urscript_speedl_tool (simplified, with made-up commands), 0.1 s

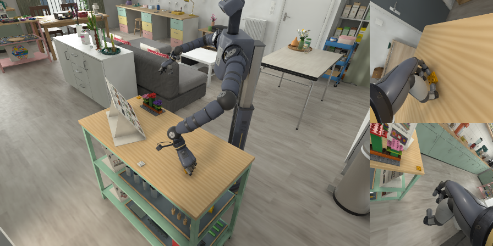R -137 748 1765, 0 100 0, -98 0 -21, 25, tips 17 19 106, 16 75 108, 6 44 75, -10 40 66, -21 39 60. L 43 894 835, 27 96 12, -38 0 92, 15, tips 17 -25 107, 17 -67 108, 7 -44 69, -10 -41 62, -21 -40 56. Base. Camera 893, 1 57 82, 100 -3 0

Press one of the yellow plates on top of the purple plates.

right: speedl(in_tool([0.028, 0.067, 0.030, 0.00, 0.00, -0.09]), a=5)
right: rq_move(189)
right: set_thumb([0.000, 0.000, 0.000])
right: set_index([0.000, 0.000, 0.000])
right: set_middle([0.000, 0.000, 0.000])
right: set_ring([0.000, 0.000, 0.000])
right: set_little([0.000, 0.000, 0.000])
left: speedl(in_tool([-0.018, -0.005, -0.036, 0.04, 0.12, -0.01]), a=5)
left: rq_move(254)
left: set_thumb([0.000, -0.011, -0.007])
left: set_index([-0.001, 0.011, 0.002])
left: set_middle([0.000, -0.001, -0.018])
left: set_ring([0.001, -0.003, -0.011])
left: set_little([-0.006, 0.002, -0.014])
set_base([0.000, 0.000, 0.00])
